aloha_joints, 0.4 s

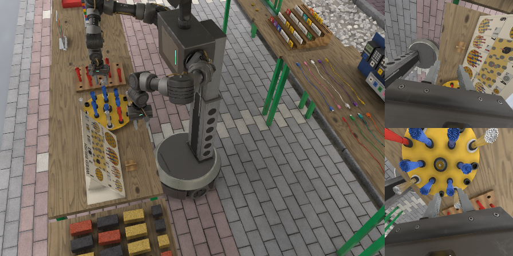R joints 104 25 -117 109 -66 6 107, 495 -192 1017, 0 1 -100, 91 -42 0, 42. L joints 129 45 -128 129 -67 16 -113, 420 320 1123, 0 0 -100, 98 -19 0, 42. Torso joints 835. Base. Camera 703 1362 2343, -31 -58 -75, -90 43 4
[2.255, 0.792, -2.233, 2.251, -1.173, 0.273, -1.979, 0.38, 1.818, 0.440, -2.048, 1.897, -1.146, 0.098, 1.860, 0.38, 0.835, 0.000, 0.000, 0.000]

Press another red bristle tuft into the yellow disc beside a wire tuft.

[2.257, 0.790, -2.233, 2.250, -1.174, 0.275, -1.979, 0.38, 1.847, 0.636, -2.155, 1.822, -1.113, 0.116, 1.583, 0.38, 0.835, 0.000, 0.000, 0.000]
